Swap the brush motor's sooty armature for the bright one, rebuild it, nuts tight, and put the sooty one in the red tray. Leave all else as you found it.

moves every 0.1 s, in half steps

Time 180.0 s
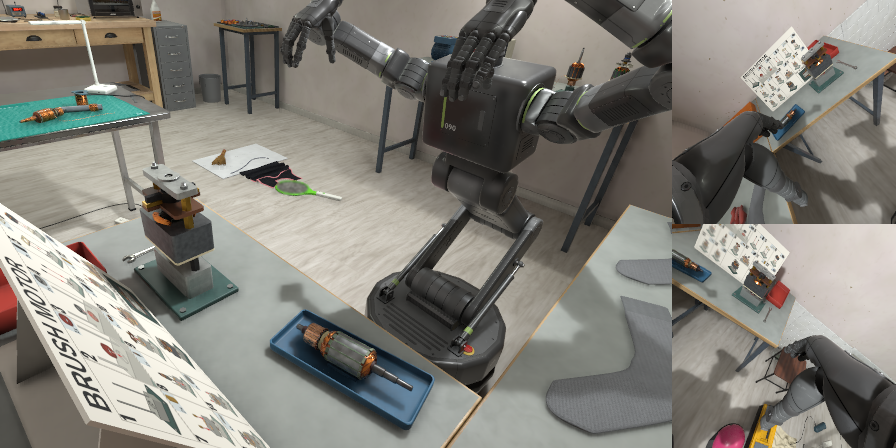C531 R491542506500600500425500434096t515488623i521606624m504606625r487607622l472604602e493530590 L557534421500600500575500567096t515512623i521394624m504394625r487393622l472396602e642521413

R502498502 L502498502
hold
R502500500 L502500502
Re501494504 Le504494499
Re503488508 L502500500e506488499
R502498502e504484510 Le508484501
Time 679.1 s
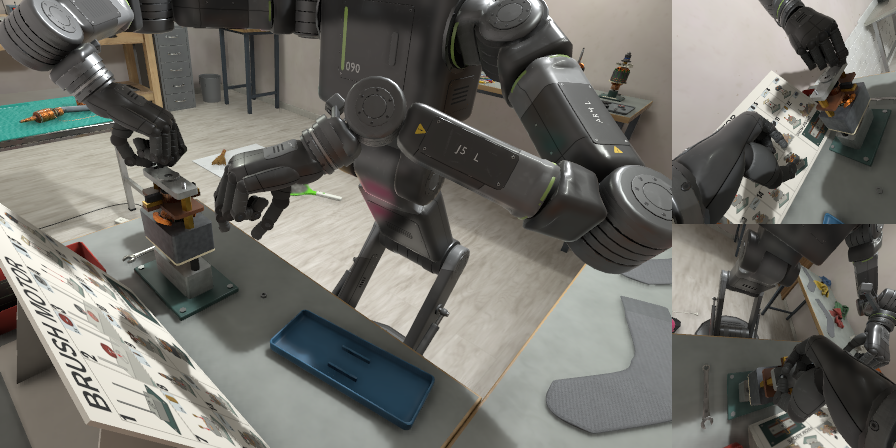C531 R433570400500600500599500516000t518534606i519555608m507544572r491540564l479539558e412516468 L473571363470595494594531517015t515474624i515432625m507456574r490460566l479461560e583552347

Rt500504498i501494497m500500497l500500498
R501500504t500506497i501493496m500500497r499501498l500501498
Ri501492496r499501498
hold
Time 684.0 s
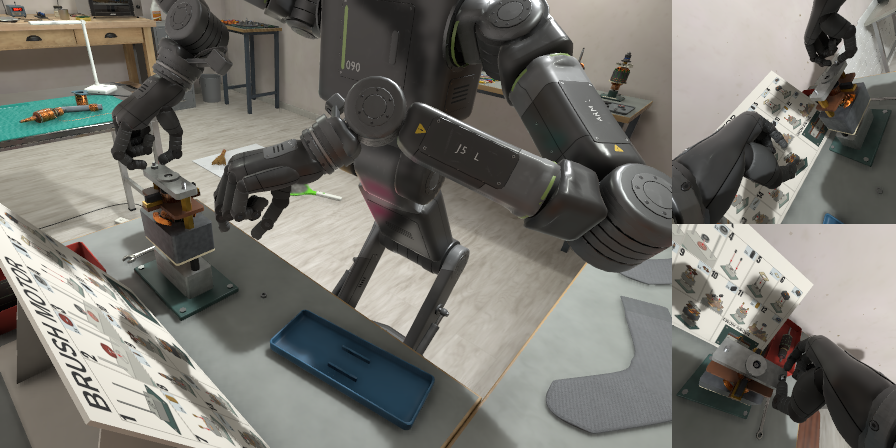C531 R431569401500600501424501435008t517530607i518563608m506543573r490541564l479539559e414486481 L473571363470595494594531517015t515474624i515432625m507456574r490460566l479461560e583552347

R500498500500402498500r500499501l500500501
R498500498498434500500r500499501
R498502498498472500500
R502504500
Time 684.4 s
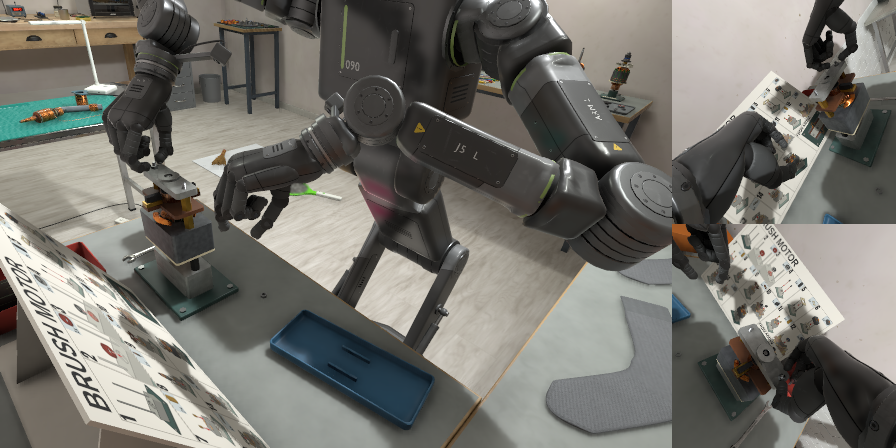C531 R431569400499600500470500405008t517530607i518563608m506543574r490540566l478539560e411490491 L473571363470595494594531517015t515474624i515432625m507456574r490460566l479461560e583551347

hold
hold
R500498502500500500500
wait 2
Rt501505500i501495500
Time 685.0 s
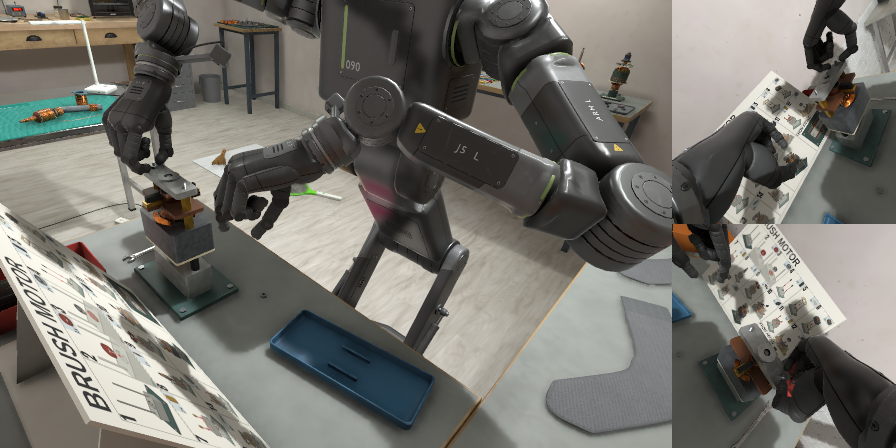C531 R431570400500600500470500405008t517531607i518563608m506543574r490540566l479539560e411490491 L473571363470595494594531517015t515474624i515432625m507456574r490460566l479461560e583551347

hold
Ri500495500
Rt500502500i500495500
Rt500497500i501495500
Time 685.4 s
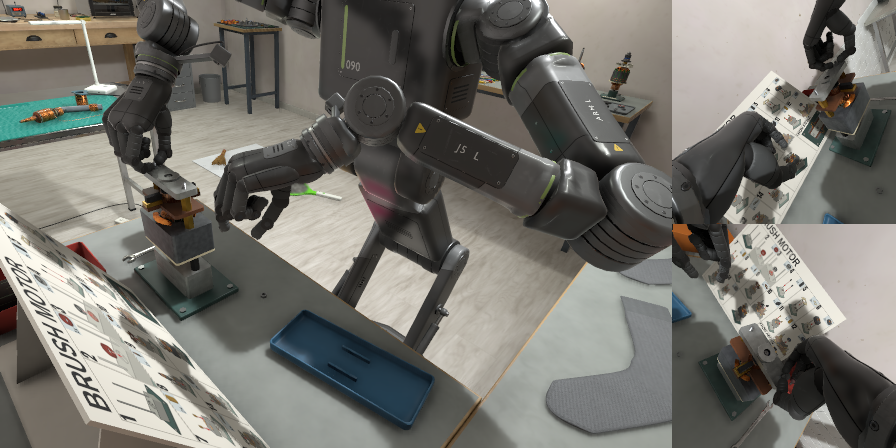C531 R431570400500600500470500405001t518535607i518558608m506543574r490540566l479539560e411490491 L473571363470595494594531517015t515474624i515432625m507456574r490460566l479461560e583551347

Ri501495500
Rt500501498i500497498
Rt500505498i500496497m500500498r500500499l500500498
Rt500506497i501495496m500500497r500500497
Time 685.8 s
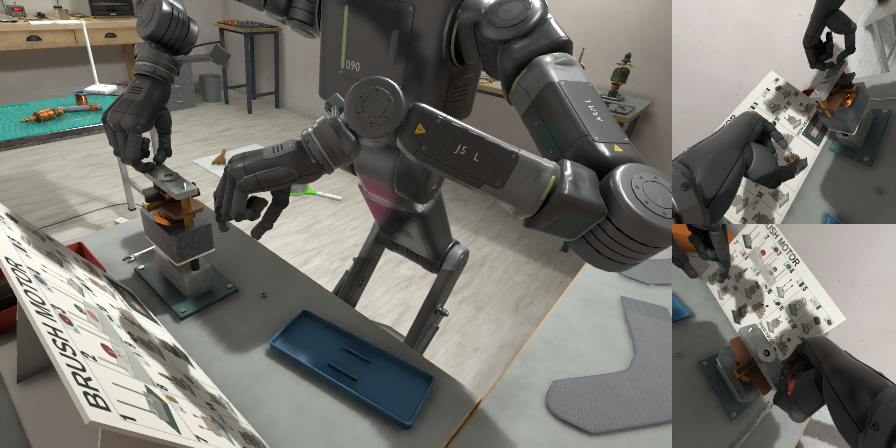C531 R431570400500600500470500405000t518534606i519555608m506543573r490540565l478539559e411490491 L473571363470595494594531517015t515474624i515432625m507456574r490460566l479461560e583551347

Rt500506498i501494497l501500497
Ri502493496m500500497r500500497
Rt501507498i502492496l500501498
Rt501507497i502491495m500500498r499501498
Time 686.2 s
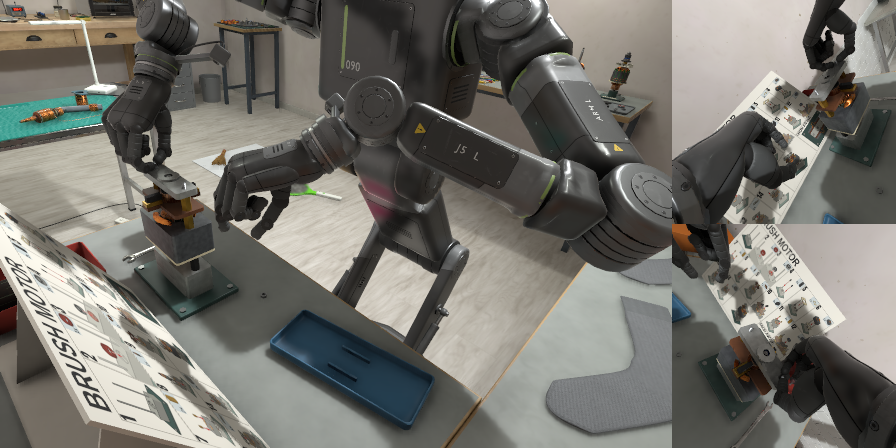C531 R431570400500600500470500405000t518535606i520555608m506543570r490540562l479540556e411490491 L473571363470595494594531517015t515474624i515432625m507456574r490460566l479461560e583551347

Rt501508496m500501498l500501499
R502498502500510500500t501509496i501490494l500500499
R503500504500534500500
R503500504500554500500t501510495i499489493m500500499r500500499
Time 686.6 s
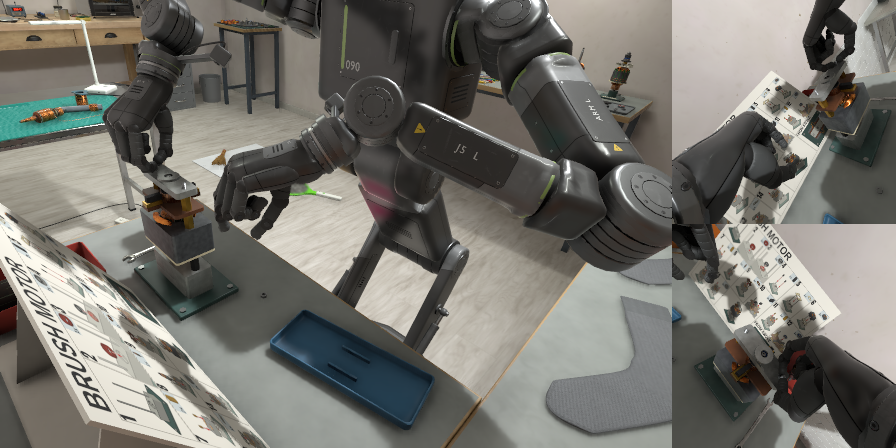C531 R431570400500600500457500410000t518535606i525554608m506544568r490541561l478540555e411490490 L473571363470595494594531517015t515474624i515432625m507456574r490460566l479461560e583551347

R503500504500562500500
R503500504500564500500t503511494i497489493m500500499r500501499l501500499e508496450
R499500504500564502500
R497500507500564502500t504513493i500487492m500500499r500501499l501501499
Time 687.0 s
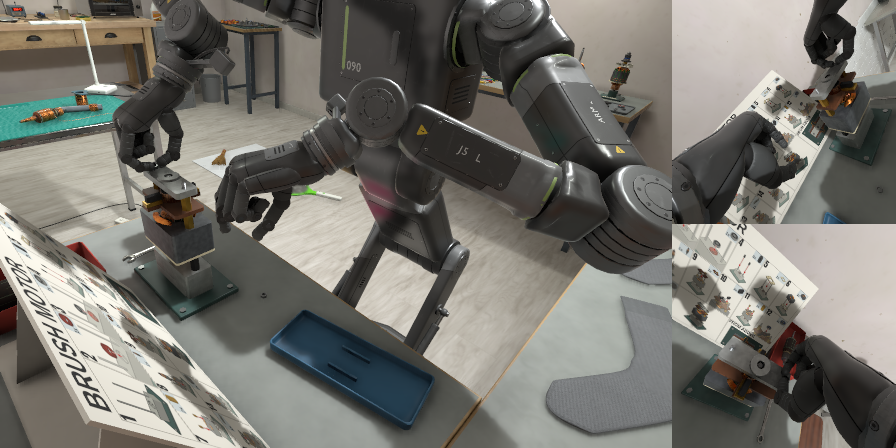C531 R432570400500600500427500431000t517535606i519555609m506544567r490542560l479540554e412490480 L473571363470595494594531517015t515474624i515432625m507456574r490460566l479461560e583552347

R496500511500564500500e516496445
R496498513500566500500t502513492i503487491m500500498r500500499l500501499e518496445
R498500512500566500500e519500442
R498500512502566500500t502514491i502486490r500500498l500500499e520500446
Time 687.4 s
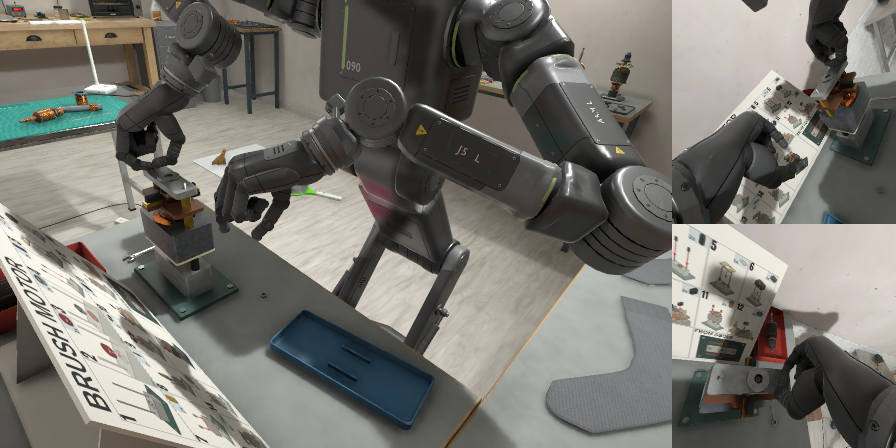C531 R432570399500600500404500473000t520541603i519552607m506544565r490542559l478541553e415490469 L473571362470595494594531517015t515474624i515432625m507456574r490460566l479461560e583552347

R499498516502566500500t500512494i503485490
R503496518500566500500t500511494l500500499
R503496518500564500500t499509496i502488493
R505498517502564500500t499507496i502490494
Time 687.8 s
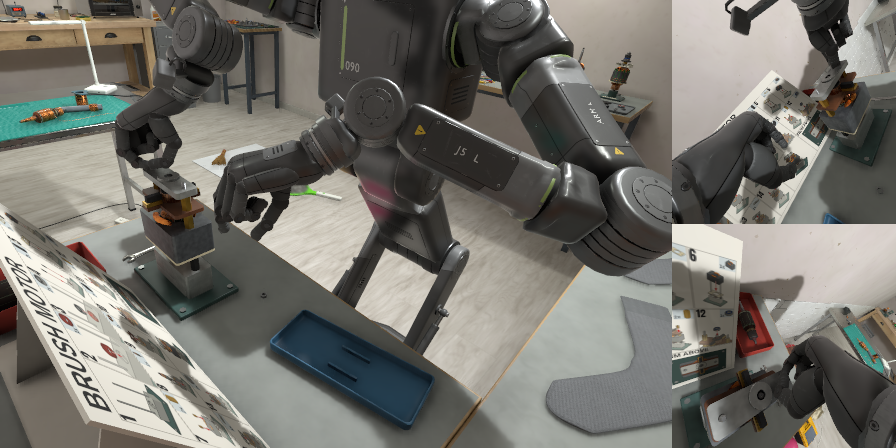C531 R431570399500600499401501515000t520541605i520551607m506544565r490542557l478541552e419491460 L473571363470595494594531517015t515474624i515432625m507456574r490460566l479461560e583552347

R507498517502564500500m500500501r500500501l501500501
R507498517502566500500t500509495i502490493e518510463
R509498517502564500500i502489493e521504464
R509498519502564500500t500510495e523492468
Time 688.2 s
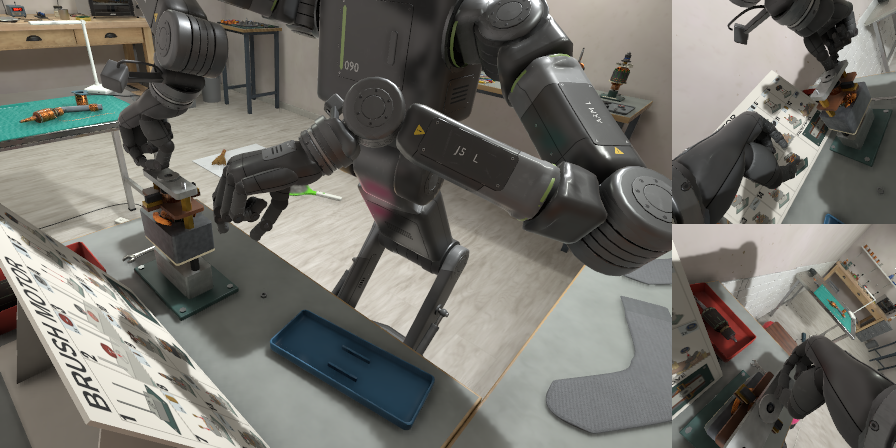C531 R431570399500600500417500555000t519541605i520550607m506544566r490542559l479541553e422493453 L473571363470595494594531517015t515474624i515432625m507456574r490460566l479461560e583551347

R511498518500564500500t500511494i502489492e518502473
R511498517500554500500t500512494i502488492e513504480
R513498516502530500500t500513493i502488491m500500499r500500499e506506489
Rl500500499e501506496
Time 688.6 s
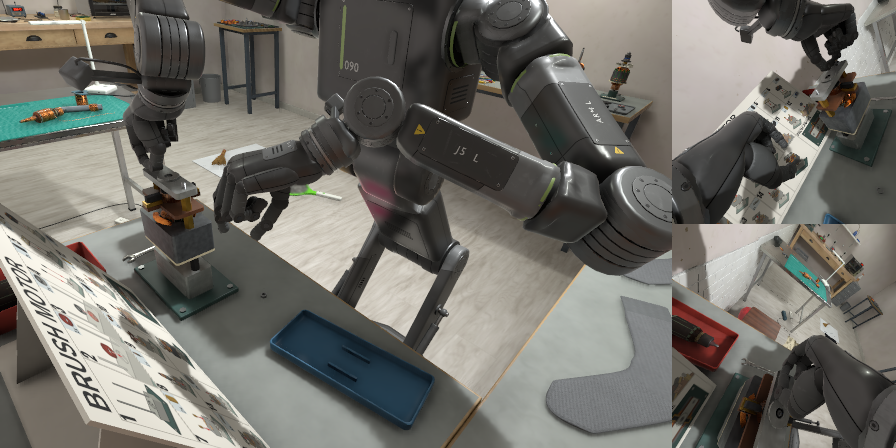C531 R431570400499600500437500577000t519541605i520549607m506544565r490542558l479541553e425493450 L473571363470595494594531517015t515474624i515432625m507456574r490460566l479461560e584551347

Rt501514492i503487490
Rr500501499
R513498516500500498500t501515492m500501499
Rt500510494i502493493m500500501r500500501l501500501
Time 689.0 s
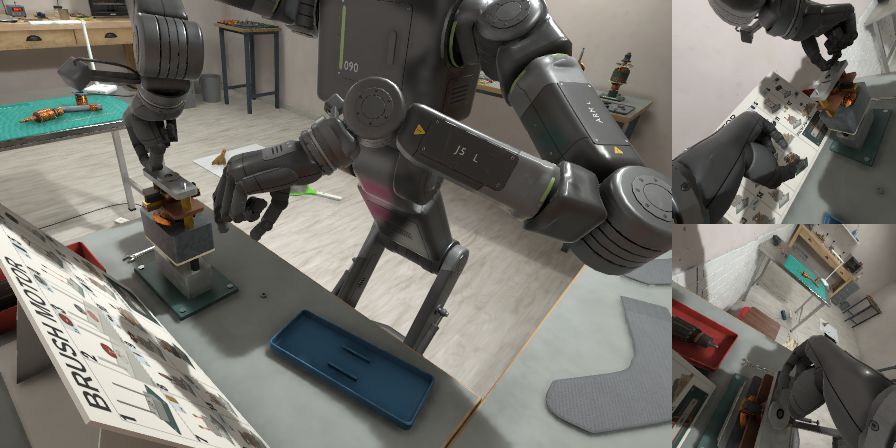C531 R431570400500600499437500578000t519541605i520549607m506544564r490543557l478541552e425494450 L473571363470595494594531517015t515474624i515432625m507456574r490460566l479461560e584551347

Rt499498499i500505498m500500502r500498503l500499502
Rt498489502i498515500m500499507r500498507l501498506
Rt499487503i498517501m500500505l500499503
Rt498487504i497515502m500500503r500500504
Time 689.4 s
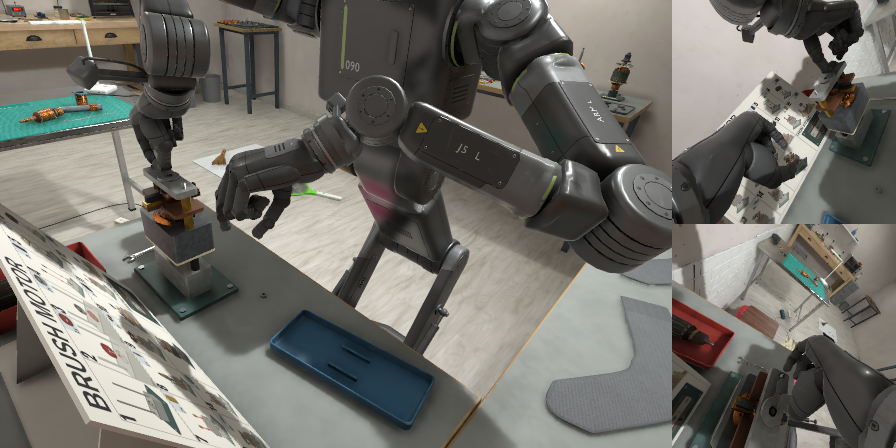C531 R433569402500600500437500577008t518531606i518564607m506544570r490540564l479540557e425494450 L474570364470595494594531517015t515474624i515432625m507456574r490460566l479461560e584551347

Rt499493501i499505501m500500502r500500502l500500502
Rt500498500m500500504r500500502
R495502497t500501499
Ri500499500l500500501
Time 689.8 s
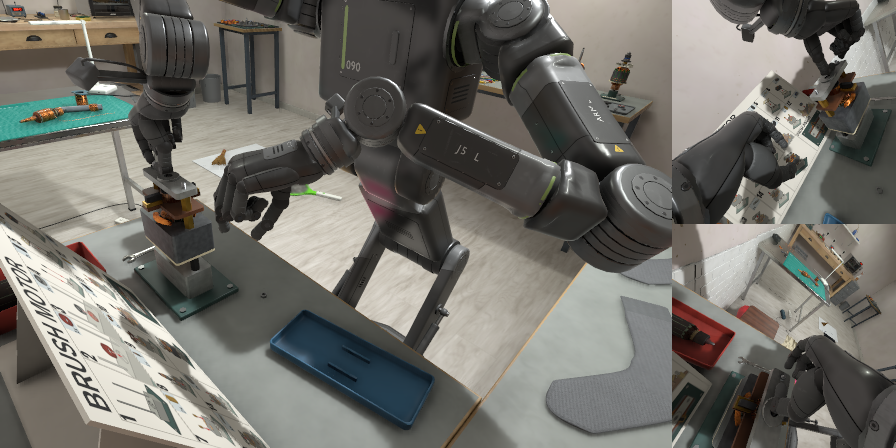C531 R432570401500600500437500577013t517527606i517567608m506544574r490540566l479539559e425494450 L473571363470595494594531517015t515474624i515432625m507456574r490460566l479461560e583552347

R501496504
R503484506
R501472504
R500464502
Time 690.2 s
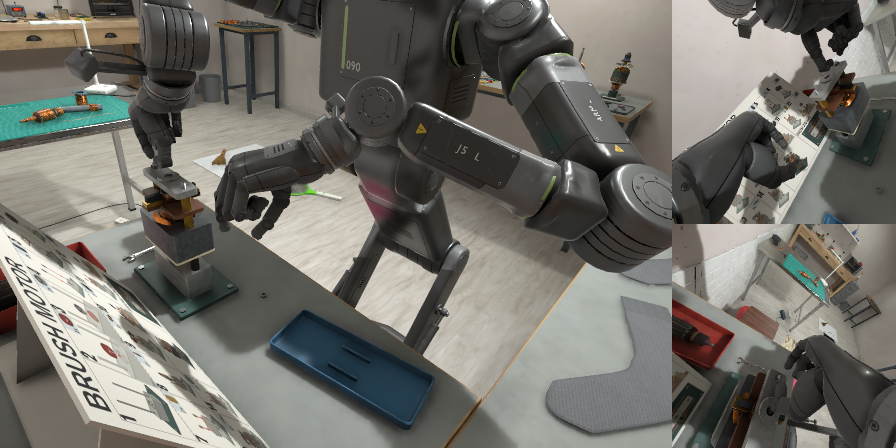C531 R433567401500600500437500577012t517528606i517566608m506544574r490540566l478539559e425493450 L473571363470595494594531517015t515474624i515432625m507456574r490460566l479461560e583551347

R498464502e509468505
R501474504e510472500
R501486504
hold
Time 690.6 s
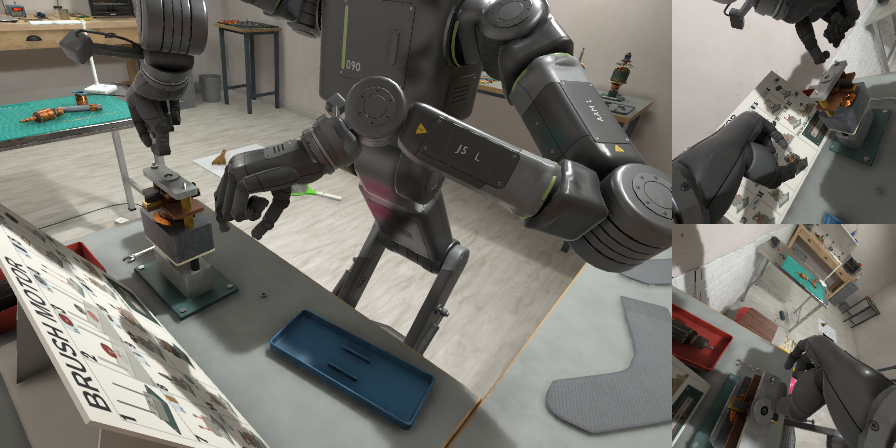C531 R433563401500600500437500577012t517528606i517566608m506544574r490540566l478539559e426488451 L473571363470595494594531517015t515474624i515432625m507456574r490460566l479461560e583551347

hold
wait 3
R498498502500458500500t500502500i500499500e500480512
R496498503500416500500t500504499i501495498m500500499r500500499
R496498503500390500500t500501500i500498500m499500500r499500500e485466547
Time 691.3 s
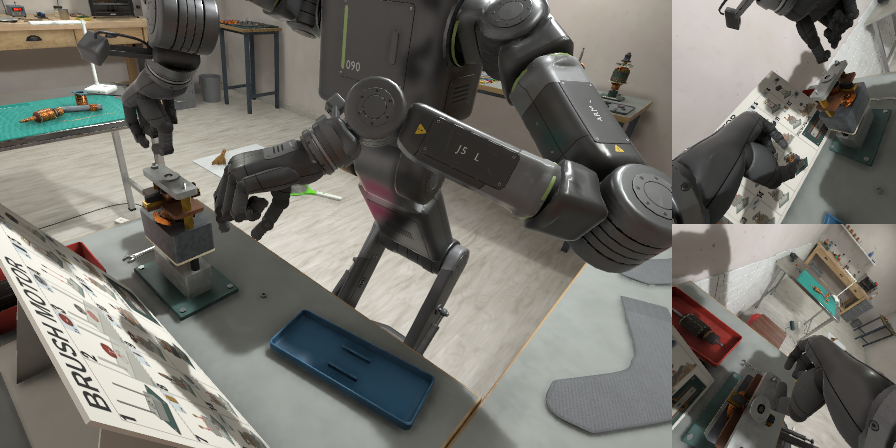C531 R432563401500600500419500558010t517529606i518565607m506544574r490540566l478539559e426485453 L473571363470595494594531517015t515474624i515432625m507456574r490460566l479461560e583551347

R497498505500390500500t500503499i500496499m500500499
R496498503500388500500t501509496i502491496m500500497r500500498l501500498
R496498501500388500500t500499500i500499500m500500501r501500500l501500500e466488582
R498498500498388500500t501504499i501495499m500500499r500500499l500500499
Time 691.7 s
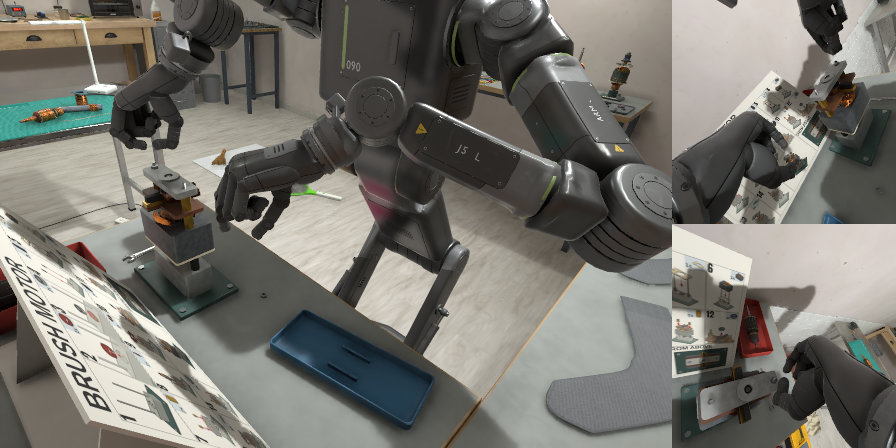C531 R432563401501600501400501496001t518535604i519558605m506544572r490540565l479539558e420482466 L473571363470595494594531517015t515474624i515432625m507456574r490460566l479461560e583552347

R500496500498390500500t500496503i499505503m500500502r500500501l500500502e465504599
R500498500500388500500
R500498500500388500500e473518597
R498498500498398500500
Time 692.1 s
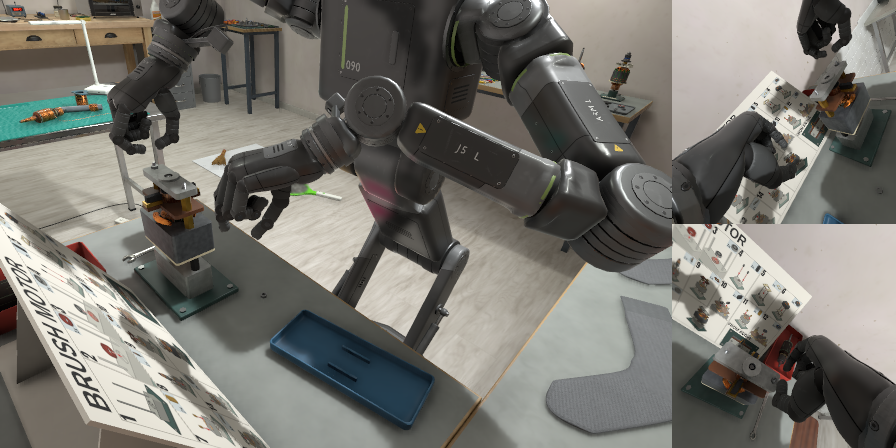C531 R432563401500600501436501423006t518532606i518562608m506544574r490540566l479539560e414484485 L473570363470595494594531517015t515474624i515432625m507456574r490460566l479461560e583552347

R498496500498406500500
R500506498498428500500
R500522498498460498500
R500530500500486498500
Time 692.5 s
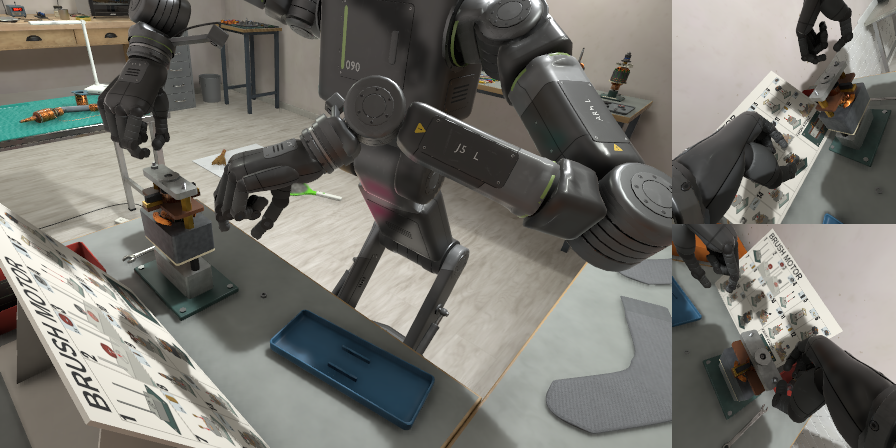C531 R431564400500600500481500402007t518532606i518563608m506544574r490540566l479539560e412487494 L473571363470595494594531517015t515474624i515432625m507456574r490460566l479461560e583552347

R500520502
hold
hold
hold
R500502502
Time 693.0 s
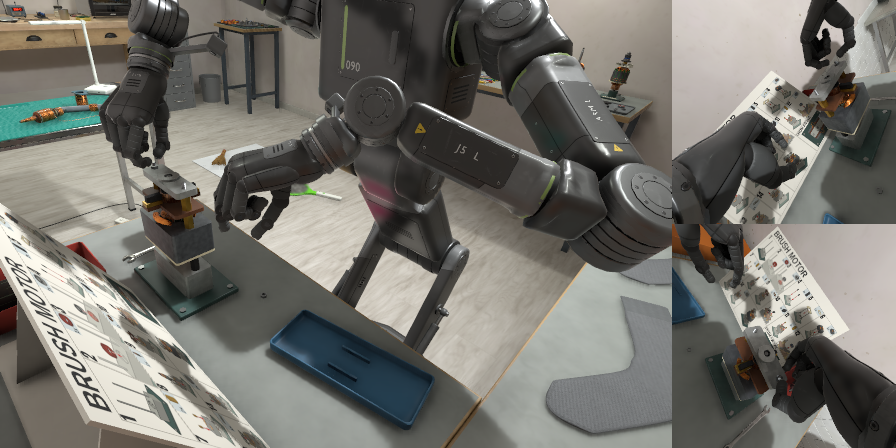C531 R431567400500600500482500402007t518532606i518563608m506544574r490540566l479539560e411489493 L473571363470595494594531517015t515474624i515432625m507456574r490460566l479461560e583552347

R500508500
R498512500
R498512502
R500506502
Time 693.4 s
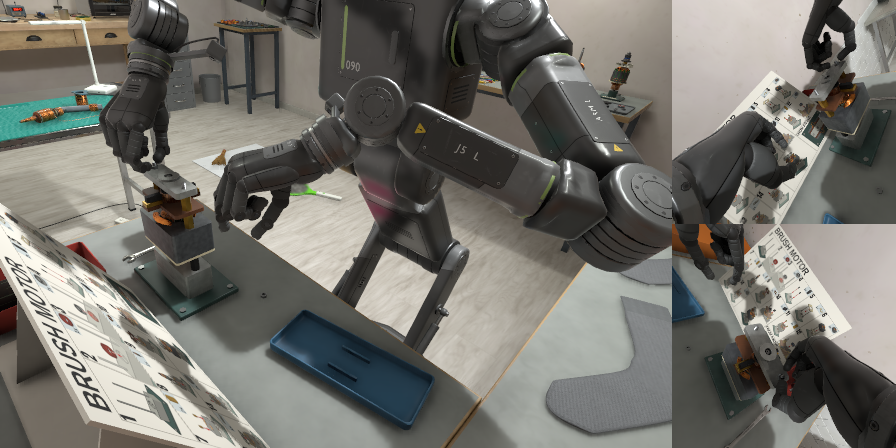C531 R431569400500600500482500402007t518532606i518563608m506544574r490540566l479539560e411490493 L473571363470595494594531517015t515474624i515432625m507456574r490460566l479461560e583552347

hold
hold
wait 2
Rt499505500i500495500
hold
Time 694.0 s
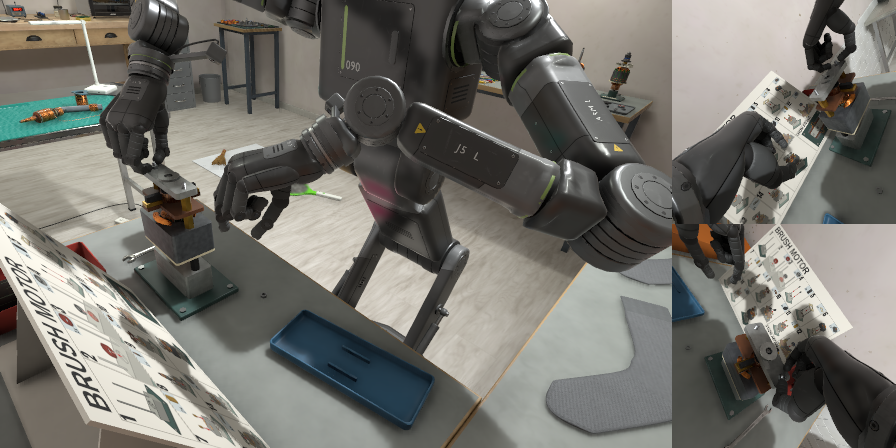C531 R431570400500600500482500402003t517534607i518561608m506544574r490540566l479539560e410491493 L473571363470595494594531517015t515474624i515432625m507456574r490460566l479461560e583552347

Rt500504500i501495500
Rt501497500i501495500
Ri501495500
Rt500497500i500495500
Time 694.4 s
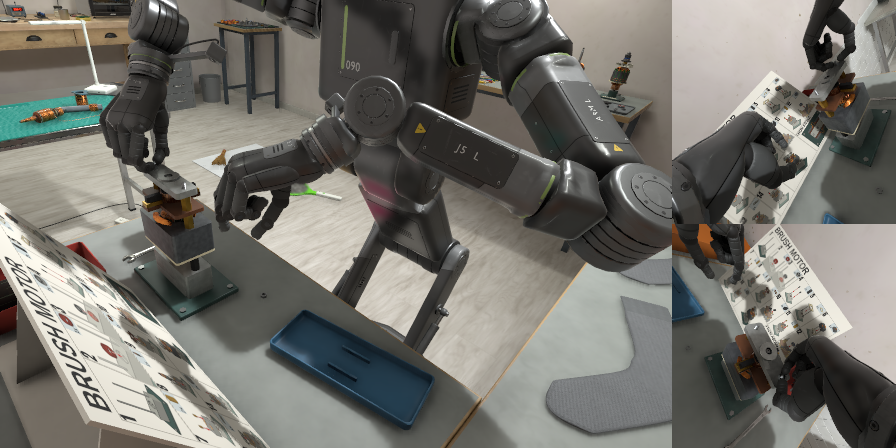C531 R431570400500600500482500402002t518532607i519555609m506544574r490540566l479539560e410491493 L473571363470595494594531517015t515474624i515432625m507456574r490460566l479461560e583552347

Rt500502499i500498499l500500499
Rt500504498i500497497m500500498r500500498l500500498
R501500504t500505498i501496497
Rm500500497r500500498l501500498
Rt500505499i501495498r500501498
Rt500505498i501494497m500500498l500500498
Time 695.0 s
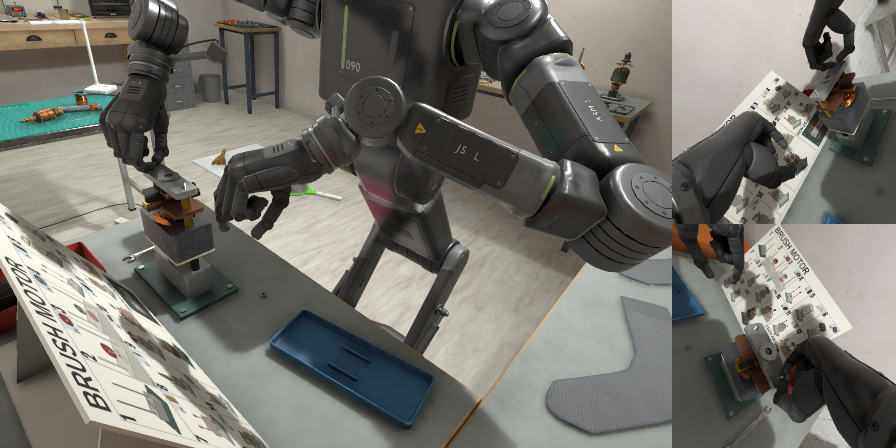C531 R431570400500600500482500402000t518535606i519555608m506544571r490541563l479539557e410491493 L473571363470595494594531517015t515474624i515432625m507456574r490460566l479461560e583552347

Rt500506498m500500498r500501498
Rt500506497i501493496
hold
R501500504500504500500t501507496i502492495m500500499r500500499l501501499
R501500504500520500500
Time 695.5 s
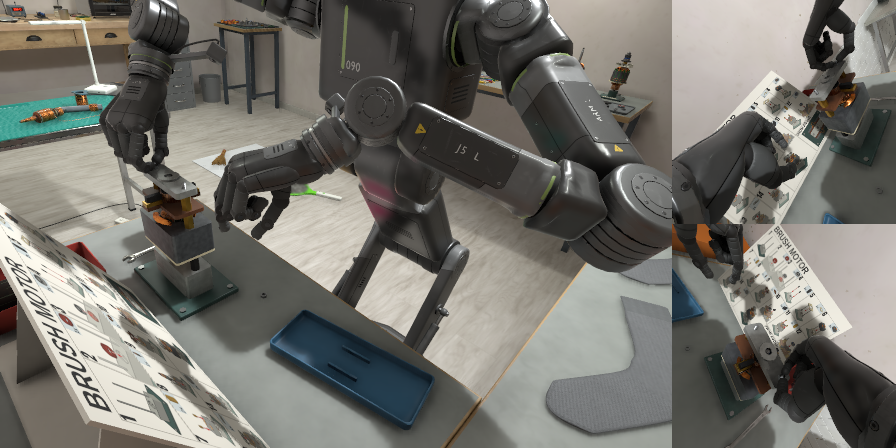C531 R431570400500600500480500402000t518535606i519555608m506544569r490541561l479540556e410491493 L473571363470595494594531517015t515474624i515432625m507456574r490460566l479461560e583552347

R501500504500540500500t501509496i502490495m500500498r500500498l500501498
R503500504500550500500
R503500504500554500500t501510495i501489494
R503500504500554500500e504496463
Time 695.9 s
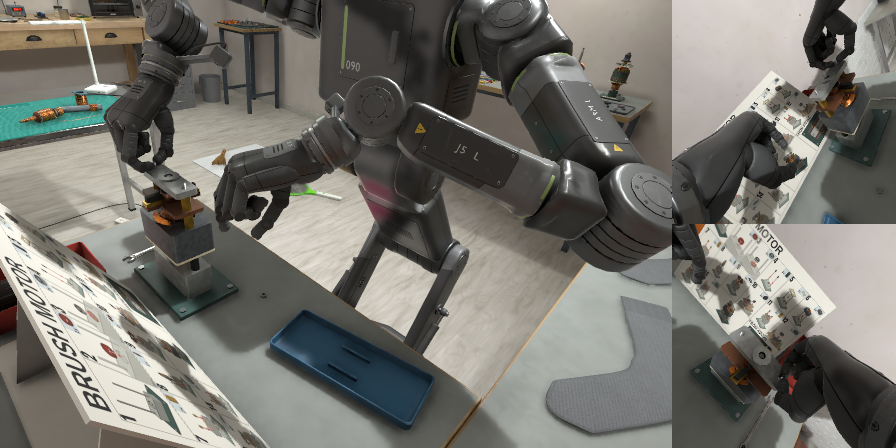C531 R431570400500600500449500414000t516535606i518555608m506544567r490541560l478541554e410492489 L473571363470595494594531517015t515474624i515432625m507456574r490460566l479461560e583552347

R501500504500556502500t502511494i501488492m500501499r500501499
R503500504500556502500t503512493l501500499
R503500504500554500500
R502500502500554500500t504513492i502486491m500500499r499500499e512496449
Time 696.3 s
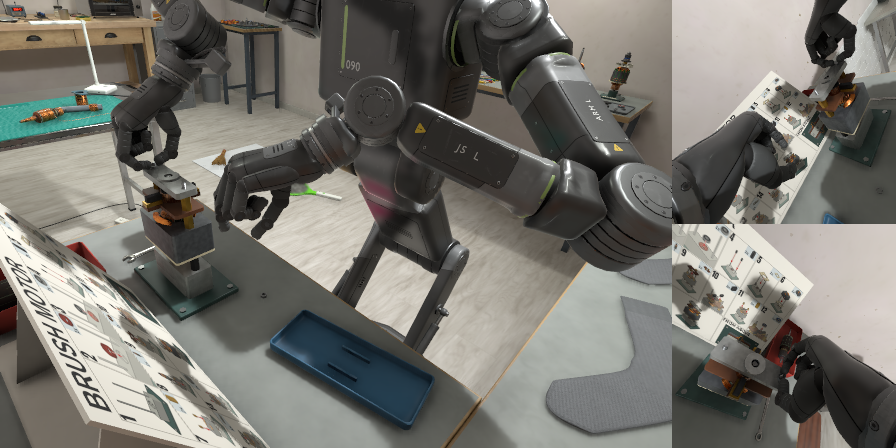C531 R431569401500600500422500437000t516535606i521555608m506545566r490542559l479541553e412491481 L473571363470595494594531517015t515474624i515432625m507456574r490460566l479461560e583551347

R504500501500554500500
R504500501500554500500t505515492i502486491m500500498r500500498l500501499
R504500499500554500500
R504500499500554500500t505516491i503486491r500501499e520496446
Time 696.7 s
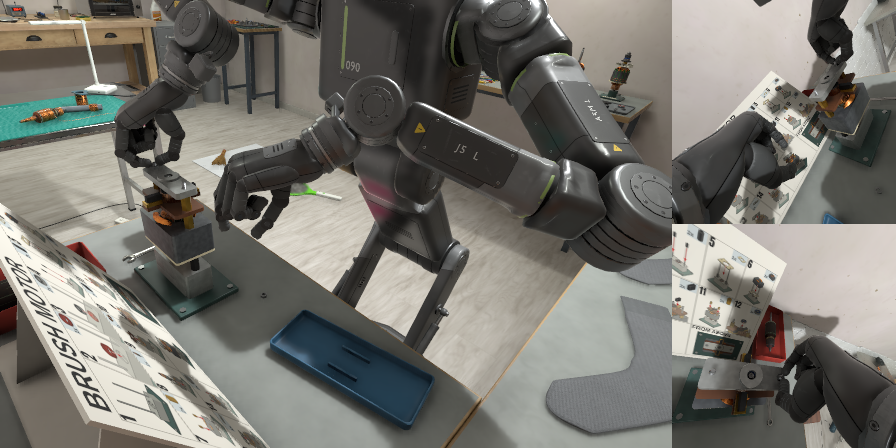C531 R431569402500600500405500469000t515535606i519554608m506545564r490542557l479541552e414491472 L473570363470595494594531517015t515474624i515432625m507456574r490460566l479461560e583552347

R504500499500554500500
R504500499500556500500t506517489i504485490m500500499r500501499l500500499
R504500499500556500500
R504500499500556500500
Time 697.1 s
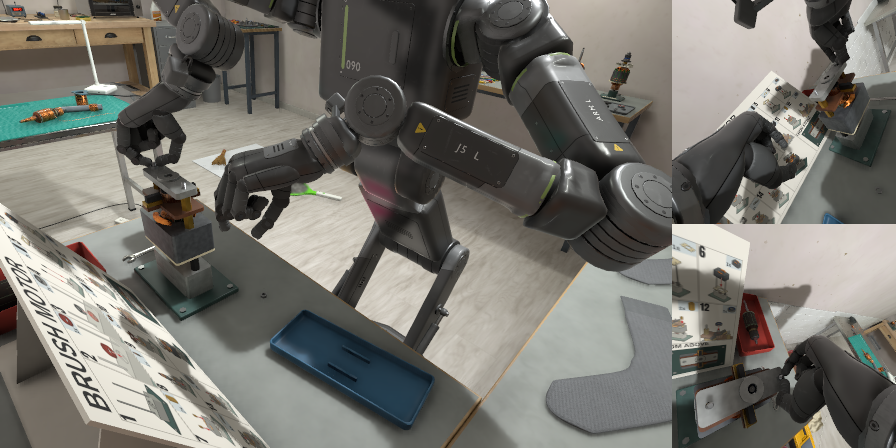C531 R431570402500600500400500500000t514535606i519554608m507545564r490543557l478542551e418491463 L473570363470595494594531517015t515474624i515432625m507456574r490460566l479461560e583552347

R504500497500552500500
R503500495500534500500
hold
hold
